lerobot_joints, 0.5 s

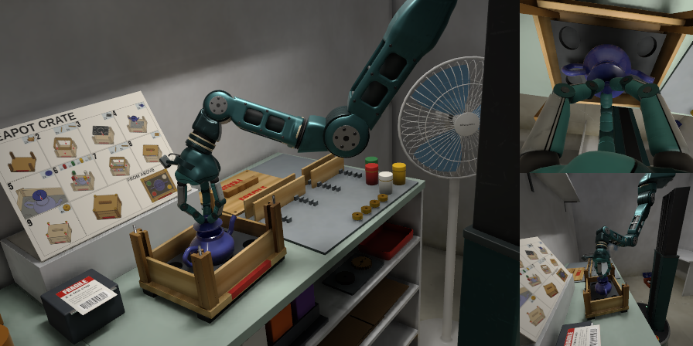R joints -49 26 86 23 -80 145, 368 403 158, 0 0 -100, -5 -100 0, 10, tips 0 -12 152, 12 7 152, -11 6 151. Torso joints 838. Base. Camera -505 752 619, 81 -46 -37, -53 -84 -11
{"j1.pos": -49.4, "j2.pos": 26.2, "j3.pos": 86.3, "j4.pos": 23.2, "j5.pos": -79.9, "j6.pos": 145.1, "grip.pos": 6, "thumb_x.pos": 0.0, "thumb_y.pos": -11.9, "thumb_z.pos": 151.5, "index_x.pos": 12.5, "index_y.pos": 7.2, "index_z.pos": 151.8, "middle_x.pos": -11.2, "middle_y.pos": 6.5, "middle_z.pos": 151.3, "t1.pos": 837.8, "forward.pos": 0.0, "left.pos": 0.0, "turn_left.pos": 0.0}

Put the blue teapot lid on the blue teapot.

{"j1.pos": -49.4, "j2.pos": 26.0, "j3.pos": 86.3, "j4.pos": 23.7, "j5.pos": -79.5, "j6.pos": 144.9, "grip.pos": 5, "thumb_x.pos": 0.0, "thumb_y.pos": 7.1, "thumb_z.pos": 141.5, "index_x.pos": -12.4, "index_y.pos": -7.7, "index_z.pos": 132.9, "middle_x.pos": 11.8, "middle_y.pos": -5.5, "middle_z.pos": 135.3, "t1.pos": 837.8, "forward.pos": 0.0, "left.pos": 0.0, "turn_left.pos": 0.0}
